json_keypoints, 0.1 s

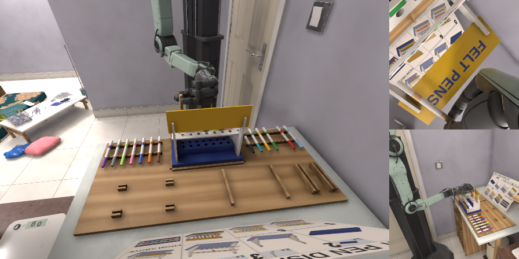R 253 503 241, 95 25 17, -27 96 8, 0, tips 19 44 149, 22 68 150, 8 53 78, -13 50 69. Base. Camera 453 913 489, -39 -68 -62, -86 51 -1
{"arm": {"points": [138.7, 473.1, 221.5, 255.8, 493.5, 240.6, 250.5, 512.7, 242.2], "thumb": [19.3, 43.8, 148.7], "index": [21.6, 68.3, 150.3], "middle": [8.3, 53.5, 77.5], "ring": [-13.3, 50.5, 69.2]}, "base": [0.0, 0.0, 0.000]}

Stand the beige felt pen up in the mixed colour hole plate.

{"arm": {"points": [140.1, 473.6, 214.6, 257.2, 493.2, 234.6, 251.9, 512.6, 236.3], "thumb": [20.1, 51.2, 146.6], "index": [22.6, 61.3, 148.1], "middle": [8.3, 53.4, 77.3], "ring": [-13.2, 50.5, 69.1]}}
